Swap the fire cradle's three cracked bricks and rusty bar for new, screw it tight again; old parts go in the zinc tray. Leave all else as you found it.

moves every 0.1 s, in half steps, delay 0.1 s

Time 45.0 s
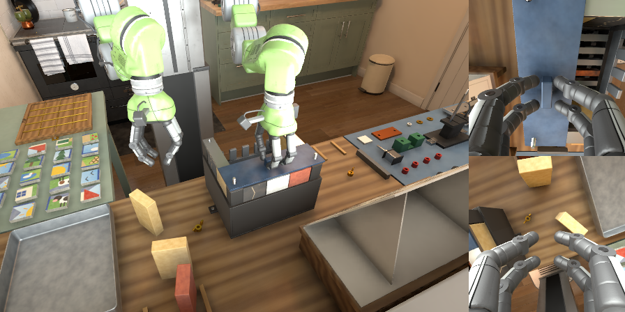C539 R457596370501599483400500496019t519483646i518517647m482517647r482483647e420567440 L522605376501600500462500592014t518514647i518484647m482484647r482517646e509561450

Lt500500499i500504500m500504500r500495500
Lt500492496i500511496m500510496r500491496
Lt500485493i500520490m500520490r500481491
Lt500481491i500525487m500524487r500476487
Lm500524487
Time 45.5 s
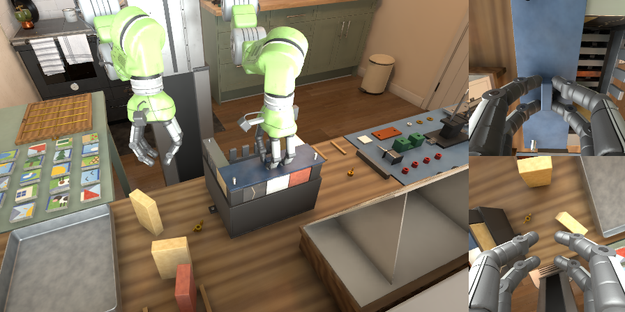C539 R457596370501599483400500496019t519483646i518517647m482517647r482483647e420567440 L522605376501600500462500592010t518513646i518487647m482487646r482513646e509562450

Lt500482491i500524487
hold
Li500525487
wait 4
L498494502
hold
hold
L500480502
R505496505498498500500 L500464502
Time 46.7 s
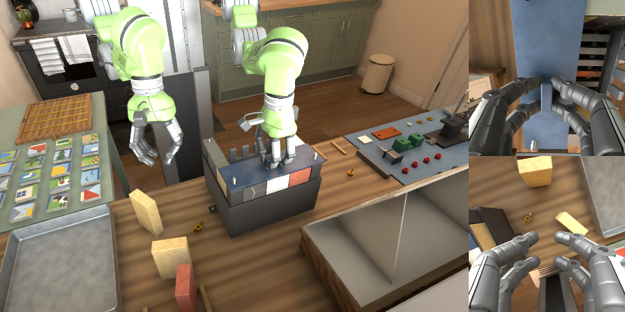C539 R457596370501599483400500496019t519483646i518517647m482517647r482483647e420567440 L522605376500600500462500592008t518512646i518488646m482488646r482512645e509562450

R533494515494494501500 L500452502
R567494528490488500500 L503448506500504500500
R593496538488484498500 L523454519500524500500
R606498544486484498500 L550464533500546500500
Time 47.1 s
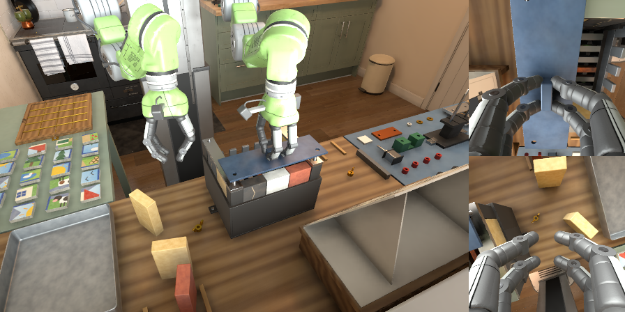C539 R466596373502598478401500490019t519483646i518517647m482517647r482483647e422567441 L523597377500600500464500593008t518512646i518488646m482488646r482512645e509558450

R610498546483482497500 L572480544500566500500
R610498546483482497500 L580492548500576500500
R610498544485482494500 L583500552500578500500
R608498542485482494500 L581504552500578500500
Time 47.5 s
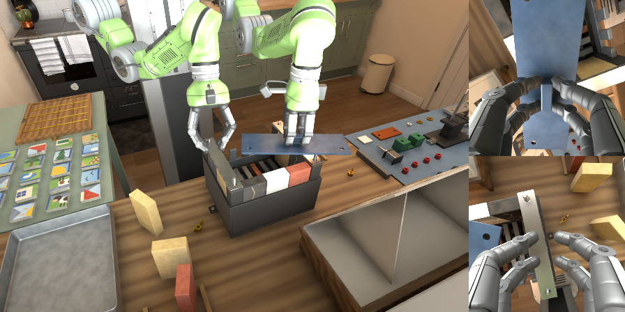C539 R489595381506594468402499478019t519483646i518517647m482517647r482483647e428569443 L538595385500600500511500599008t518512646i518488646m482488646r482512645e514555455

R606500542485482494500 L581506550500580500500
R603502541485482492500 L579510551500580498500
R593504536487482492500 L578514549500580498500
R578504530489486494500 L578526549500578498500
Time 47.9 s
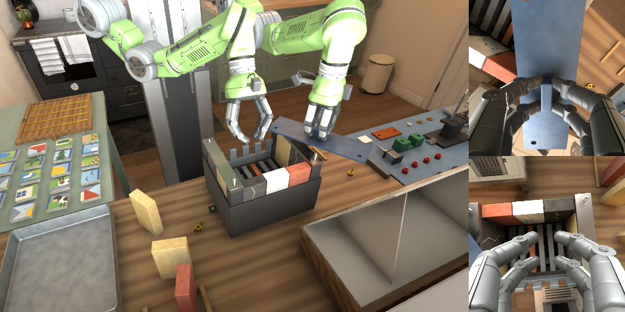C539 R509596388512591460405499467019t519483646i518517647m482517647r482483647e437569444 L553597394500600499556501583008t518512646i518488646m482488646r482512645e519554461

R544502520493492495500 L572554546502572498500e521506517
R513500508 L559580539500562498500e517516516
L532602525500538498500
R494498499 L510614511500516498500
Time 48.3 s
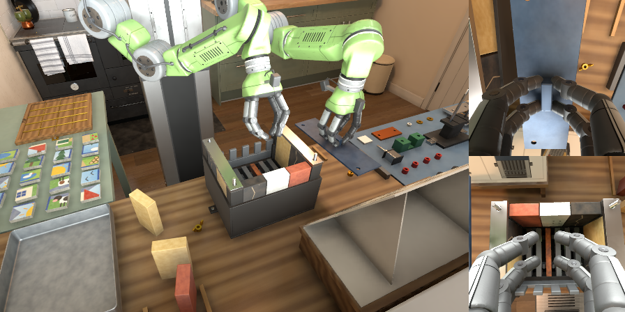C539 R521597392518588456408499461019t519483646i518517647m482517647r482483647e442569445 L570612404499600499591501541008t518512646i518488646m482488646r482512645e523556465

L496622503
L494620499
L494606499
L496584501
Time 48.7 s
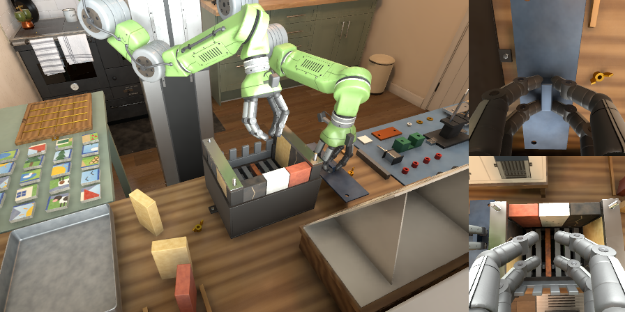C539 R520597392518588457408500461019t519483646i518517647m482517647r482483647e441570445 L570638404499600500593501538008t518512646i518488646m482488646r482512645e524564466

L496554501
L496530501
hold
L494496501
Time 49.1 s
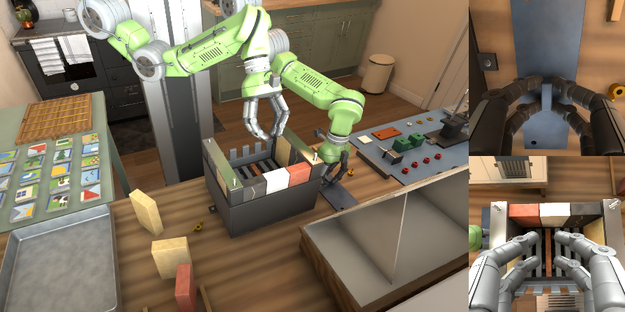C539 R520597392518588457408500461019t519483646i518517647m482517647r482483647e441570445 L571650404500600500593500538008t518512646i518488646m482488646r482512645e525567464

hold
hold
R496532501 L498498500t500486494i500520490m500519491r500482491
R496566501 Lt500495498i500507497m500507497r500494497
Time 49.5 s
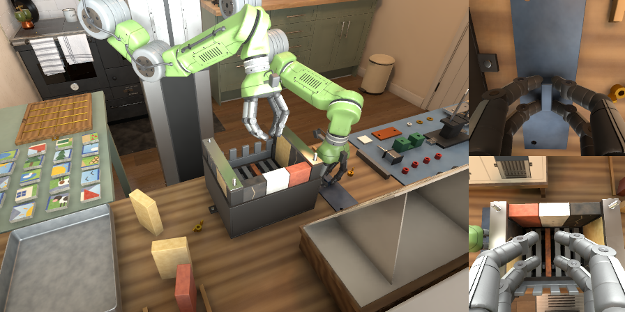C539 R520597392518588456408500461019t519483646i518517647m482517647r482483647e441570445 L570650404500600499593500538008t518512646i518488646m482488646r482512645e524568465

R494590503 Lt500501500i500499500m500499500r500501500
R496594501 L501490504t500501500i500499500m500499500r500501500
R496598501 L518466511t500502500i500499500m500499500r500501500
R496596501 L540446522t500502500i500499500m500498500r500502500
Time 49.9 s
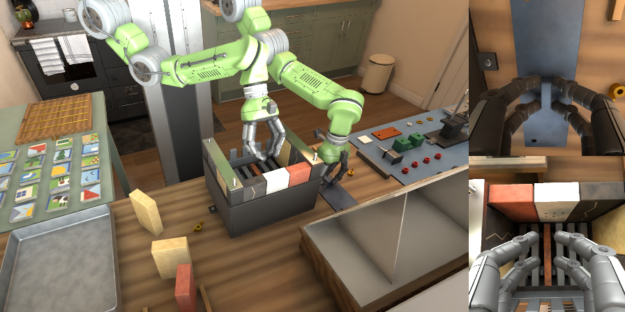C539 R520616391518588457408499462019t519483646i518517647m482517647r482483647e438574446 L571649404500600499593500538013t518513646i518485647m482485646r482514646e525567464

R496580503 L572448535t500506500i500497499m500497499r500506500
R496564503 L592468546t500511500i500490500m500490500r500512501
R498542502 L605482550t500512500i500488500m500488500r500512501
R500526500 L607492552502502500500t500509500
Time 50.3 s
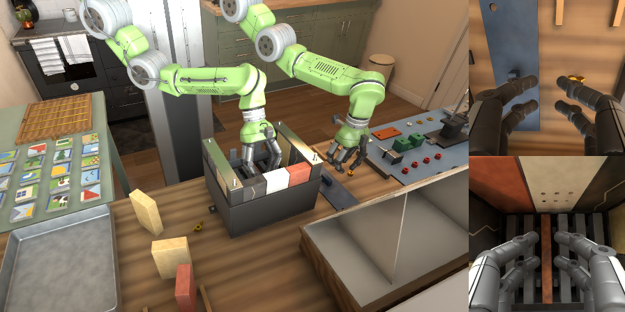C539 R519632392518588457408499462019t519483646i518517647m482517647r482483647e436577446 L586640412500600499592500538027t518522646i518478646m482479646r482521646e530564465

R498512500 L605500552r500505500
L601504549
L588512543500502500500e575456490
R498498500500500500500r500498500 L572516533
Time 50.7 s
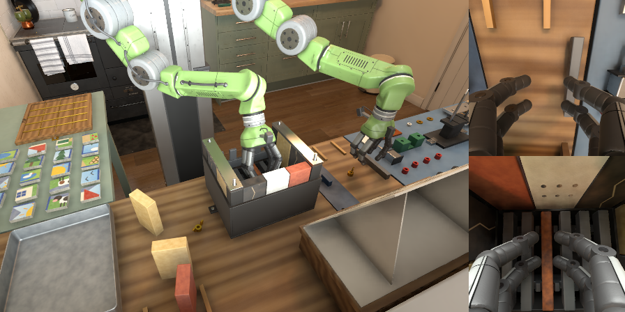C539 R520634392518588457408500461019t519483646i518517647m482515646r482484647e436577447 L609641422499600500593501537040t518528646i518472646m482472646r482528647e545559464

Rm500502501 L540512520
Rm500502501
Rm500502501 L496498503
Rm500502500r500497501
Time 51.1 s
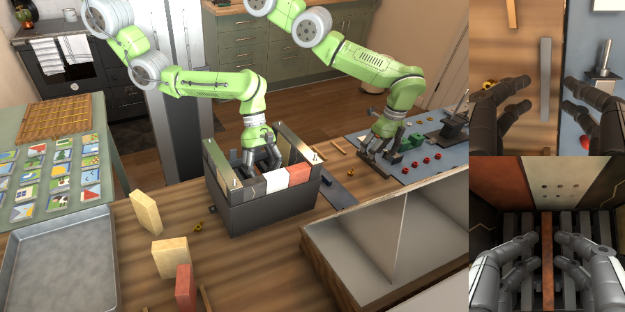C539 R520634392518588457408500461019t519483646i518517647m482516647r482484646e436577446 L616643425499600499593501536041t518528646i518472646m482472646r482528647e555553463

hold
hold
Rm500503501 L498498500
L496498499
Rm500503501r500498501
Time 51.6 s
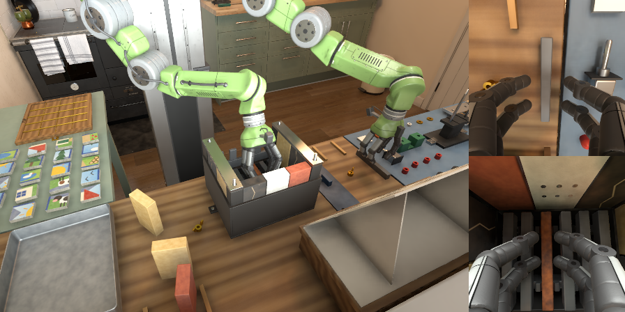C539 R520634392518588457408500461019t519483646i518517647m482516646r482483646e436577446 L616643425499600500593501536041t518528646i518472646m482472646r482528647e554553463

hold
Rm500503501
Rr500497501
L498504502t500495500i500505500m500505500r500495500
L496516503502500498500t500489500i500511500m500510500r500489500
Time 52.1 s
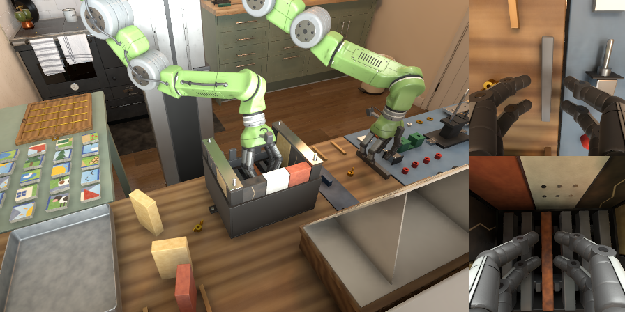C539 R520634392518588457408500461019t519483646i518517647m482516646r482484647e436577446 L616643425499600500593501536041t518528646i518472646m482472646r482528647e554553463

Rm500504501 L496526503t500489500i500512500m500511500r500488500
L496528501500498498500t500488500i500512500m500511500r500488500
L498518500t500497499i500505499m500504499r500495499
L496508503t500487495i500519492m500518493r500481492
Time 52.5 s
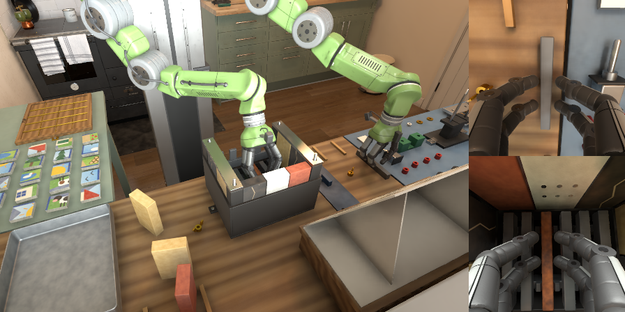C539 R520634392518588457408500461019t519483646i518517647m482516646r482484647e436577446 L616648425500600500593500537017t518516646i518483647m482482646r482517647e556553462

Rr500496501 Lt500478488i500532482m500531483r500469482
Lt500472484i500539475m500539476r500462475
Lt500472484i500539474m500539475r500461474
Li500539474
Lt500472484
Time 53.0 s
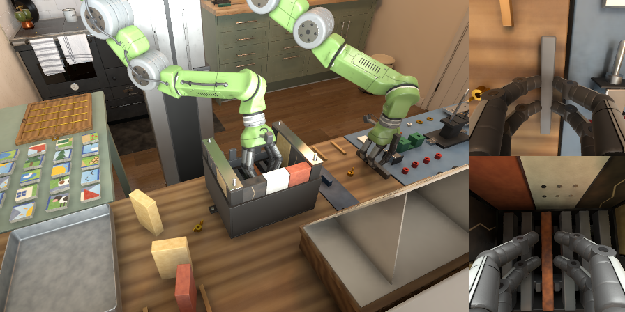C539 R520634392518588457408500461019t519483646i518517647m482517646r482484647e436577446 L616650425500600500593500537009t518513645i518487645m482487645r482512645e556553462

hold
Rm500505501
hold
hold
Rr500495501
hold
L496494501t500473484i500538475m500537476r500462475
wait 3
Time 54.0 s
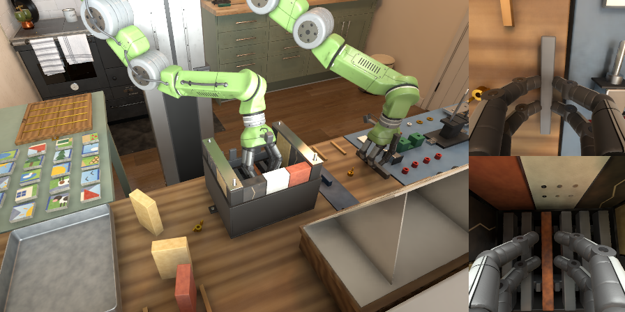C539 R520634392518588457408500461019t519483646i518517647m482517646r482483646e436577446 L616650425500600500593500537009t518512645i518487645m482487645r482512645e556553462

Rt500503501i500499501m500499501r500500501
Rt500516501i500500504m500504505r500496505
Rt500536497i500495507m500500508r500500508
Rt500551485i500495507m500494507r500506508
Ri500492504m500493505r500506505
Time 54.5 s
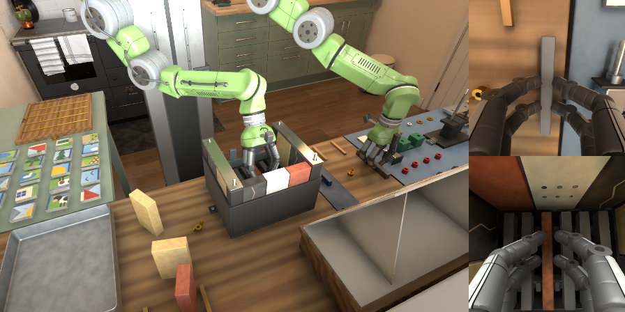C539 R520634392518588457408500461003t519499648i518518651m482516650r482485650e436577446 L616650425500600500593500537009t518512645i518487645m482487645r482512645e556553462

R496502501i500490501
Rt500517488i500485499
Rt500514490i500486500m500493499r500507499
Rt500514489m500495499
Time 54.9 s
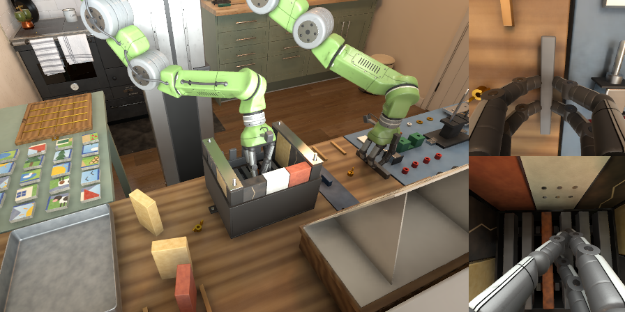C539 R520633392518588457408500461000t519521645i518531658m482515656r482486656e436577446 L616650425500600500593500537009t518512645i518487645m482487645r482512645e556553462

R496504501i500486499m500493499r500505499
Rt500514488i500487499m500492498r500507499
R496506501t500514488i500489500m500490498r500508498
R496508503t500513488i500488500m500491498r500509498
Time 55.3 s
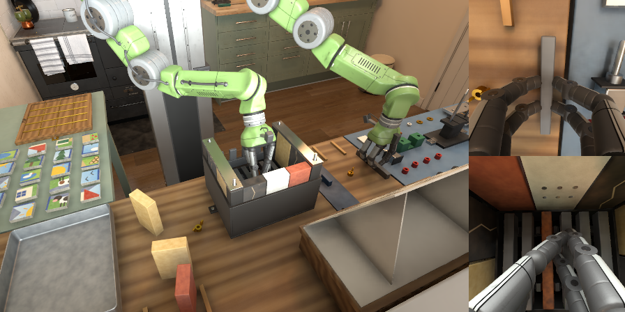C539 R520634391518588457408500461000t519521644i518531658m482514657r482486656e436577446 L616650425500600500593500537009t518512645i518487645m482487645r482512645e556553462

R496508503t500513488m500489498r500508498
Rt500512488i500488500r500510498
Rr500511498
Rt500516485m500489498r500511497
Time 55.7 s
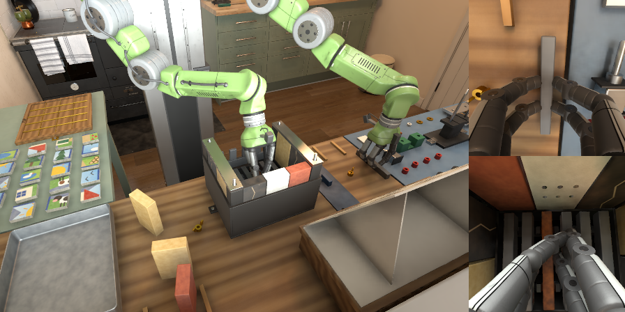C539 R520634391518588456408500461000t519521643i518532658m482515657r482487656e436577446 L616649425500600500593500537009t518512645i518487645m482487645r482512645e556553462

Rt500517483i500491500m500489497r500512497
Rt500513486m500488497r500513496
Rt500513486i500491500m500486496
Rt500515484m500485496
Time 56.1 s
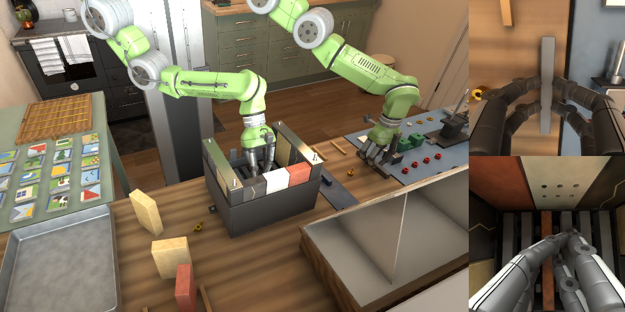C539 R520634391518588457408500461000t519522641i518534658m482514657r482487656e436577446 L616650425500600500593500537009t518512645i518487645m482487645r482512645e556553462

Rt500512488m500488496r500515496
Rt500513487i500492500m500485495
Rt500511489m500488496r500516496
Ri500493500m500486495r500517495
Rt500511490m500488495r500518495
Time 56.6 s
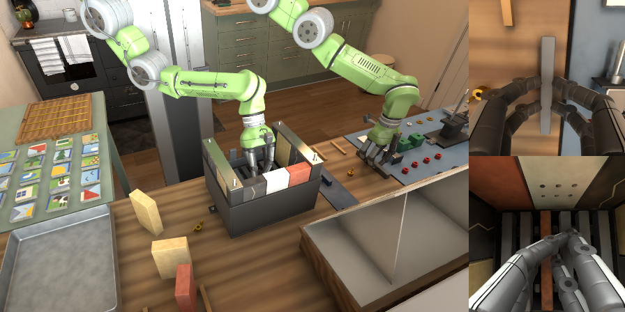C539 R520634391518588457408500461000t519521640i518533658m482512656r482486656e436577446 L616649425500600500593500537009t518512645i518487645m482487645r482512645e556553462

Rm500488495r500519494
R496500503t500510491i500494500r500519494 L496488503
R494498501t500511490m500490496r500519494 L496478501
R494494501t500510491m500488496r500519494 L485456496
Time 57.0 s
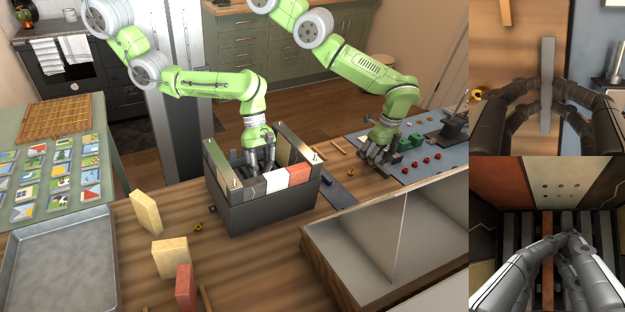C539 R520634392518588457408500461000t519521640i518533658m482515656r482488656e436577446 L616649425500600500593500537009t518512645i518487645m482487645r482512645e555553462

R494490501t500511491m500486495 L462430492
R494486501t500512490m500485495r500520494 L435412484
R494480501t500514488i500493499m500484495 L411410475
R496472501t500510491i500493499m500483496r500521494 L396418470
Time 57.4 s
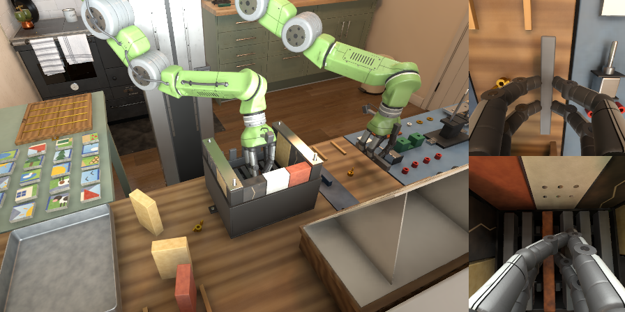C539 R520633392518588457408500461000t519521640i518533658m482516655r482489656e436577447 L610637423501600500593499537009t518512645i518487645m482487645r482512645e546557465

R498466500t500512490i500492499m500482496 L390428469
R500446502t500512490i500491498m500481495r500521493 L390434467502500502500
R500420502t500511492i500491498m500479495 L389438465
R498392502t500511492i500493498 L387438465
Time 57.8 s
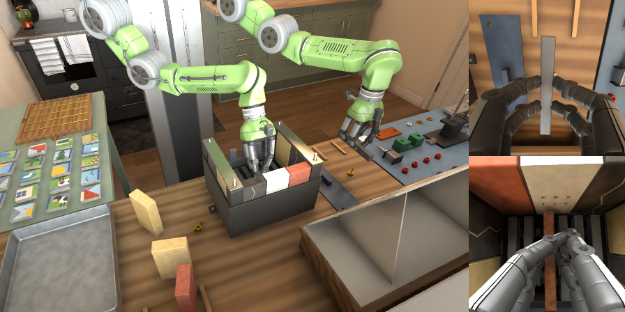C539 R520627391518588457408500461000t519521641i518533658m482517656r482490656e436576446 L589622417502600500593499537009t518512645i518487645m482487645r482512645e530559469

R498372500t500509492i500490498m500478495r500518494 L385438465500498502500
R483370497500506500500t500507494i500489499 L385436465
R459380486500514500500t500507493i500486498m500477494 L385436465
R427412473500526502500i500489499m500474493 L385436465
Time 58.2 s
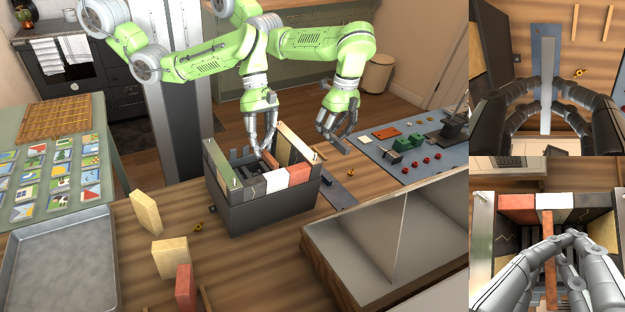C539 R519603391518588456407500462000t519525638i518532656m482517657r482490656e439572445 L566610409501600500592499538009t518512645i518487645m482487645r482512645e519558471

R397454459500536502500i500490500m500473492e493490493 L385438465e467472495
R379492452500544502500m500472491r500520493e459510498 L385440463e470472492
R373514451500546500500t500507493m500473492e450514504 L383446464e472476488
R373524451500546500500m500473491r500522492 L381462464e471486484
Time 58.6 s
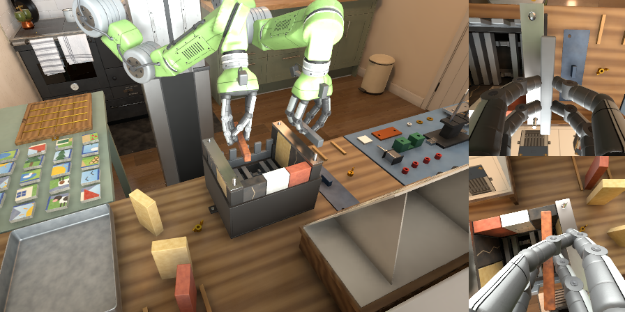C539 R500592384507588454401500484000t519525638i518533656m482514657r482487656e434571444 L544597402501600500592499538009t518512645i518487645m482487645r482512645e512553471

R373528451500546502500m500473491r500524492 L381488464e471498482
R375530451498546502500t500510490i500490500m500474491r500525491e478508501 L405532472e478522487
R375530451498544502500t500508492m500474491 L445582486
R377528450498544502500m500473491r500526491 L479616497
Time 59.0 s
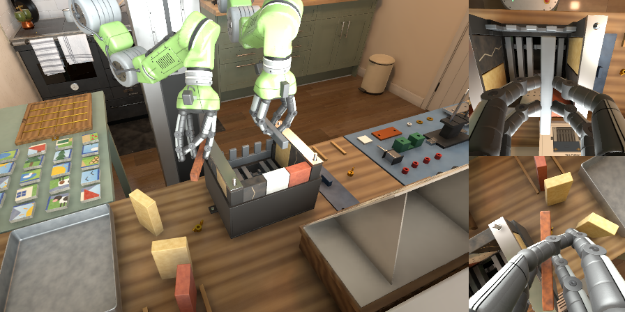C539 R475598373493589454401500516000t519525638i518533657m482512656r482486656e424574446 L521596395501600500592499538009t518512645i518487645m482487645r482512645e506553468

R377530452500544502500t500508492m500473490 L496626501
R377530452500546502500t500507493 L500618502
R375530453500546502500t500508493m500472490 L501602504498498500500e498532510
R377528450498546502500i500489499m500471489r500527491 L499570504
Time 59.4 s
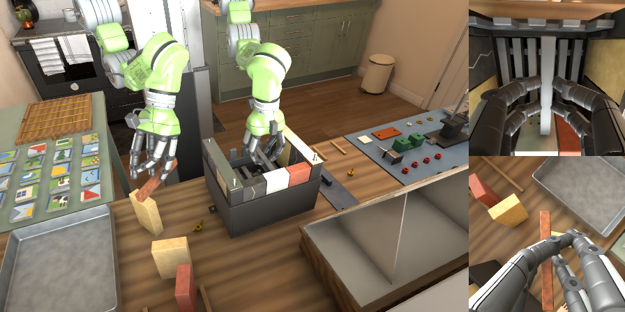C539 R449604363479589459411500545000t519525637i518533657m482512656r482486656e418576446 L519620394501600501592499538009t518512645i518487645m482487645r482512645e506565469

R375530451498544500500t500511491i500490499m500470488 L499532504
R375530451498544500500t500507494r500528491 L500506502
R375532453500544502500t500509493i500490499m500470488r500529490 Lm500538475
R379538452500544502500t500506494i500488498m500470488r500531490
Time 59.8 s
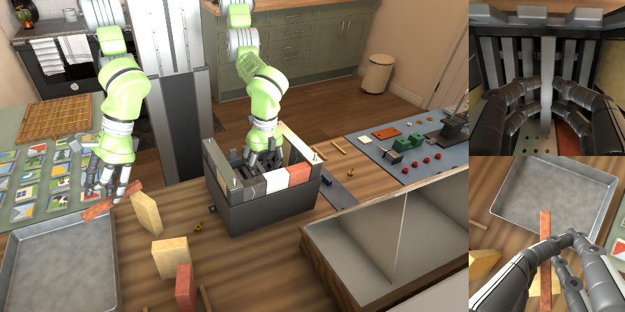C539 R424611352467589467429500570000t519526637i518533657m482511656r482484657e416577442 L519629394501600500592499539009t518512645i518487645m482487645r482512645e505567470

R383546453498542502500t500507494i500489499r500533489
R396566457498538502500t500508493i500488499r500534488
R414586465498532500500i500490500m500470487r500535488
R440598479498522500500t500506494r500536487
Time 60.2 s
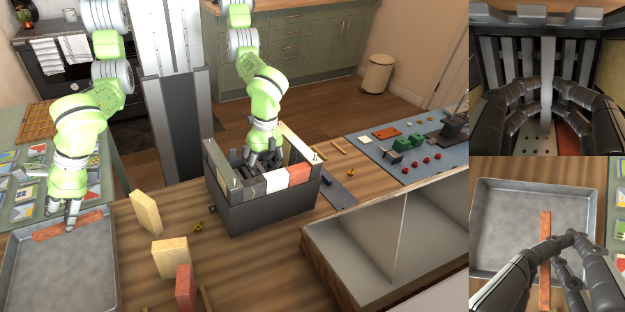C539 R400622343459589479452499588000t519526637i518533656m482510656r482484657e414577432 L519630394501600500592499539009t518512645i518487645m482487645r482512645e505567470

R470594492t500507492
R494576501t500505494m500469487r500536486
R503548504t500507493i500488499m500468487r500537486
R503524506i500490500r500537485
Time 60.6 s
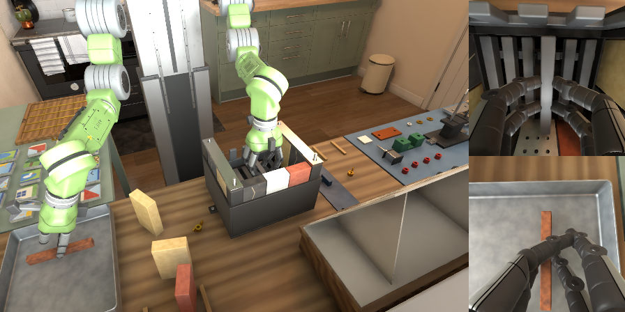C539 R392641340456588483462499592000t519525637i518533657m482511656r482485657e413578427 L518630394501600500592499539009t518512645i518487645m482487645r482512645e505567470

Rt500509493i500490500m500467486r500539484
Rt500507495i500488499
R500496502t500507494i500488499m500466486r500539483
Rt500506495i500489499m500465486r500540483
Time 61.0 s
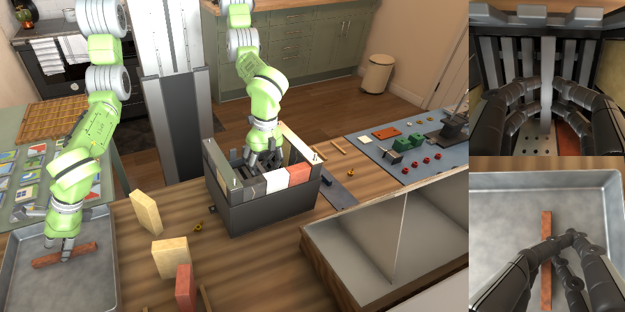C539 R392644340456588482461499592000t519526638i518533657m482512656r482486657e413578428 L519630394501600500592499539009t518512645i518487645m482487645r482512645e505567470

Rt500508493i500489499m500465485r500540482
Ri500490500m500463485r500540482
Rt500507494i500489500m500462484r500541481 L503498504
Rt500507493i500488500 L505500503
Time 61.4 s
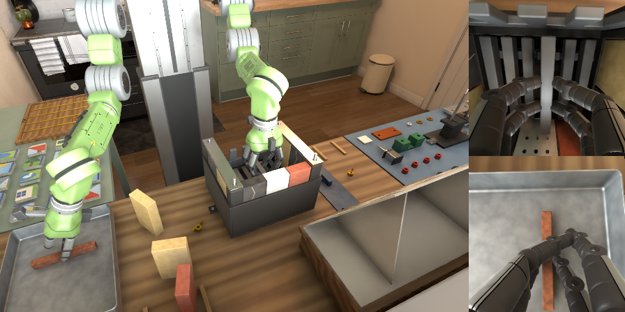C539 R392644340457588482461500592000t519526637i518533657m482513656r482488656e413578428 L519630394501600500592499539009t518512645i518487645m482487645r482512645e505567470

Ri500488499m500460483 L503498504
Rt500507493r500541481
Ri500489499m500459482 L501496504
Ri500489499m500496499r500503499
Rt500499500i500494499m500501500r500497500
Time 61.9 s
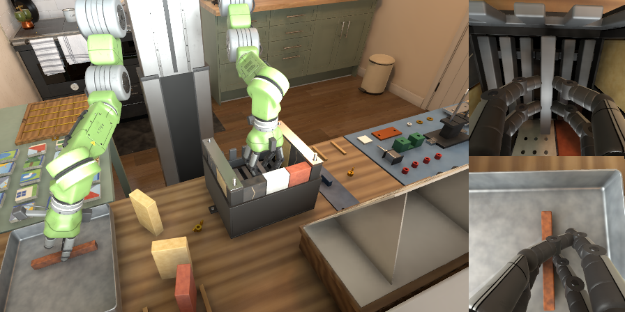C539 R392644340457588482461500592000t519526637i518533657m482514656r482488656e413578428 L519630394501600500592499539009t518512645i518487645m482487645r482512645e505567471

Rt500476513i500512500m500520501r500479501
Rt500442520i500533495m500542497r500457497
Rt500415511i500544490m500553491r500448492
Rt499422495i500535489m500543489r500457489
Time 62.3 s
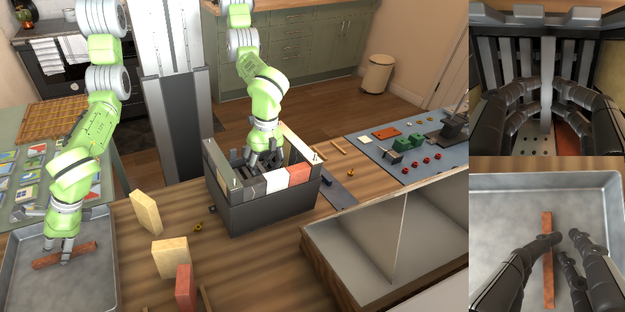C539 R392644340457588482461500592027t519501651i518544656m482531657r482469657e413578428 L519630394501600500592499539009t518512645i518487645m482487645r482512645e505567471

R500500502t499453490i500519493
Rt500480493i500506497r500488495
Rt500495498
Rt500501500i500497500m500500499r500500499
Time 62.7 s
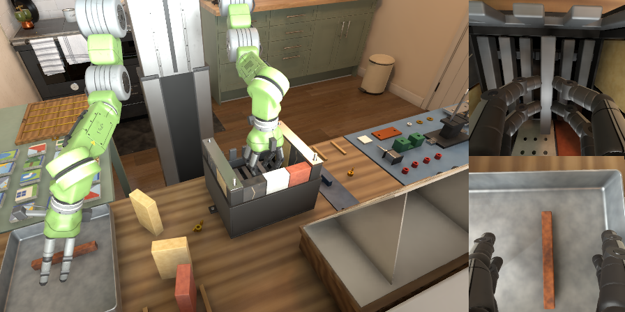C539 R392644340457588482461500592126t518424647i518578646m482573647r482428647e413578428 L519630394501600500592499539009t518512645i518487645m482487645r482512645e505567470

R505472505503500495500t500507500i500492500m500494500r500507500 L500502502
R511438508504500487500t500513500i500487500m500488500r500512500 L500508500498502500500
R522408511508500476500m500488500r500512500 L498514500
R531398515513500468500t500508499i500491499m500489500r500512500 L498514502
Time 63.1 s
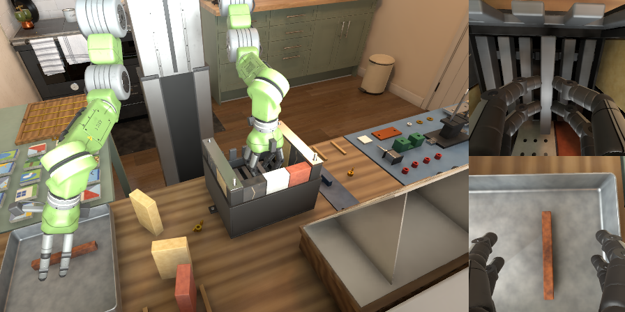C539 R394639340460590483461500592121t518431648i518568647m482567647r482434647e413578428 L519631394501600500592499538009t518512645i518487645m482487645r482512645e506568470

R537392517516500461500t500506499i500490499m500489500r500512500 L501514504
R539394518520500458500t500506500i500490500m500489500r500512500 L500514502
R537406517518500461500t500507500i500488500m500489500r500512500 L500512502
R530422513515500467500t500508500i500488500m500489500r500512500 L500510502
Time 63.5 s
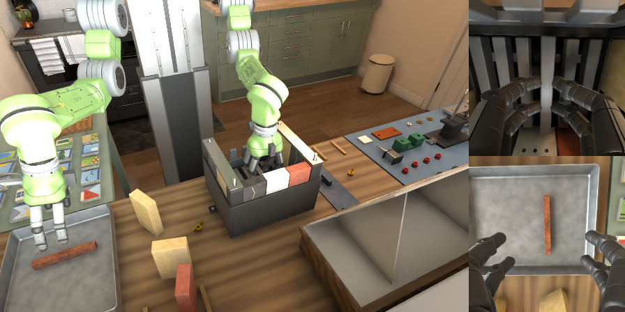C539 R401618344484598493461500592098t518442647i518555646m482553647r482449647e411572424 L519635394500600500592500538009t518512645i518487645m482487645r482512645e506569470

R520450511511500478500t500508500i500488500m500488500r500512500 L500506502
R509476507t500508500i500488500m500488500r500511500 L500500502
Rt500509500i500489500m500495500r500505500
Rt500509500i500495500m500495500r500504500
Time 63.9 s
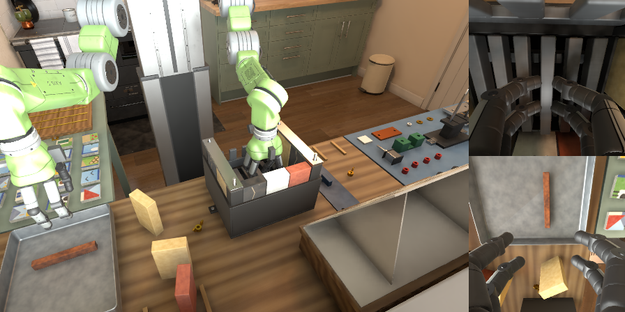C539 R406608346500600500461500592074t518451647i518541647m482539647r482463647e409567420 L519637394501600500592500538009t518512645i518487645m482487645r482512645e506569470

Rt500509500i500496500m500496500
Rt500502500m500498500
Rt500509499i500483497m500484497r500516497
R501498504t500503500i500499500m500499500r500501500
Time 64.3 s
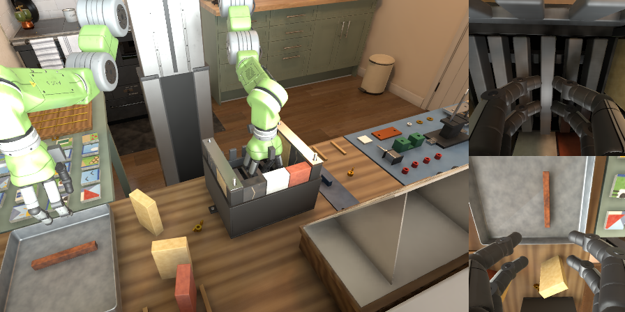C539 R406607346500600500461500592058t518461647i518535647m482535647r482466647e409567420 L519637394501600500592500538009t518512645i518487645m482487645r482512645e505569471

Rt500502500i500501500m500501500r500499500
Rt500501500i500507501m500507501r500492501
hold
Rr500498500
